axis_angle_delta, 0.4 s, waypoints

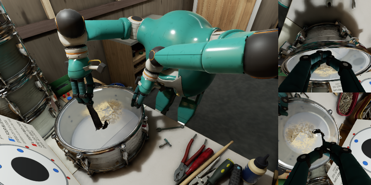R 559 -22 1042, 18 12 -98, 85 48 21, 0, tips 0 -3 146, 12 3 146, -12 3 147. L 389 25 914, 34 -28 -90, 74 67 7, 0, tips 0 -5 140, 12 9 138, -12 -1 146. Base. Camera 718 377 1378, -55 -54 -64, -65 75 -7

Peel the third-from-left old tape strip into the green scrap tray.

right position: 0.7 -1.3 3.0; rotation: 0.46 -0.89 0.04 1.4; thumb: 0.0 3.0 -2.1; index: 0.0 -2.3 -1.3; middle: 0.0 -2.4 -1.4
left position: 0.0 0.3 -1.7; rotation: 0.21 0.94 0.27 1.1; thumb: 0.0 0.9 0.6; index: 0.0 -1.3 0.9; middle: 0.0 -0.3 0.1
base: 0.0 0.0 0.0
